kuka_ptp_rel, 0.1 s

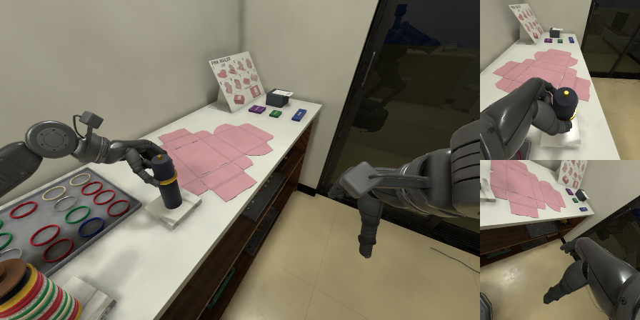R joints 98 55 -53 139 78 -108 75, 391 -194 978, 0 0 -100, 100 0 0, 96, tips 15 -12 123, 21 106 124, 4 106 125, -13 107 122, -28 104 102. L joints 84 59 -61 95 102 -58 29, 564 199 934, -15 -60 -78, -97 24 0, 36, tips 16 -12 125, 15 -82 125, 6 -44 68, -10 -41 60, -21 -40 55. Torso joints 172. Base. Camera 177 0 1267, 80 0 -60, 0 -100 0

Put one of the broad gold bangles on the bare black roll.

L: PTP_REL {A1 -1.82, A2 0.10, A3 -0.78, A4 -0.01, A5 -0.28, A6 2.10, A7 -1.20}
L: GRIP(21.5)
